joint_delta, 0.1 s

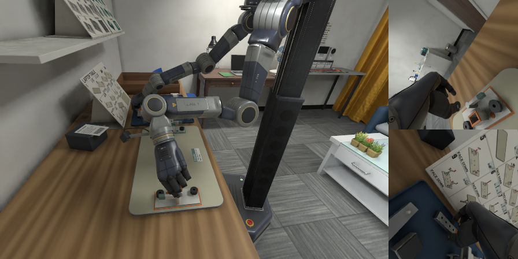R joints -6 46 -45 30 -5 -40 25, 668 -82 826, 12 -36 -93, 95 31 0, 9, tips 15 30 124, 15 64 126, 6 43 74, -10 40 66, -21 39 59. L joints 50 24 -25 72 -35 -101 64, 327 531 895, -37 -3 -93, 21 -98 -5, 7, tips 15 -31 124, 15 -63 126, 7 -44 74, -10 -40 66, -21 -39 60. Torso joints 709. Base. Camera 269 874 1298, 5 -86 -51, -99 -9 5

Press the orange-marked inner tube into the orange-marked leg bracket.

R544489481597533441474491t501502500i501495500m500500500r500500499l499501500 L501499500503500499499500t501500500i500500500m500501499r500500499l500500500 B500500500
